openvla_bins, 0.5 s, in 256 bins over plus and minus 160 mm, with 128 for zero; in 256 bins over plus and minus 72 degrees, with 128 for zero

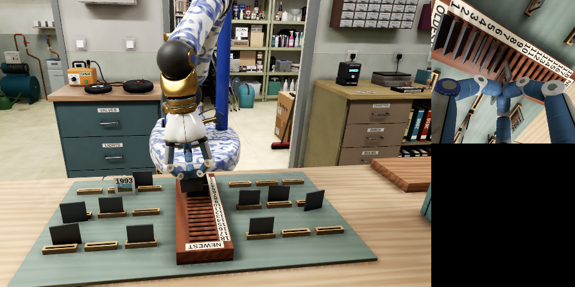R -55 73 651, 8 94 33, 12 31 -94, 1, tips 0 -11 132, 5 4 132, -7 4 132. Base. Camera 414, 2 -93 -37

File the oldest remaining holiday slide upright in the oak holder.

136 133 132 128 129 127 1 128 128 128 128 128 128 128 128 128 128 128 128
